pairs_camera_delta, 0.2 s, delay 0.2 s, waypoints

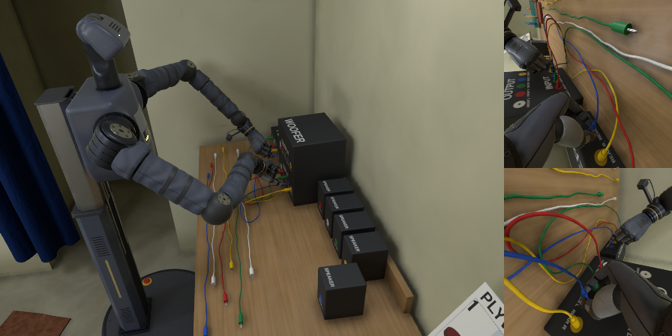R 107 62 1496, 76 56 33, -15 -33 93, 1, tips 15 35 124, 16 58 126, 7 45 65, -10 43 57, -22 41 52. L 83 -62 1739, 74 44 51, -11 -68 73, 1, tips 13 -35 126, 16 -57 126, 6 -45 65, -10 -42 58, -22 -41 53. Base. Camera 915, -7 -85 -53

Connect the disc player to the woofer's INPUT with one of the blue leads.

R: position x=+9 y=-2 z=+1 rotation rx=+0.0 ry=+0.0 rz=-0.1 grip=-1 thumb thumb_x=+1 thumb_y=+7 thumb_z=-2 index index_x=+1 index_y=-7 index_z=-2 middle middle_x=+0 middle_y=+0 middle_z=-2 ring ring_x=+0 ring_y=+0 ring_z=+0 little little_x=+0 little_y=+0 little_z=+0 | L: position x=+9 y=-1 z=+1 rotation rx=+0.0 ry=-0.4 rz=-0.3 grip=-1 thumb thumb_x=+1 thumb_y=-10 thumb_z=-3 index index_x=+1 index_y=+10 index_z=-3 middle middle_x=+0 middle_y=+0 middle_z=+0 ring ring_x=+0 ring_y=+0 ring_z=+0 little little_x=+0 little_y=+0 little_z=+0 | base forward=+0 left=+0 turn_left=+0.0
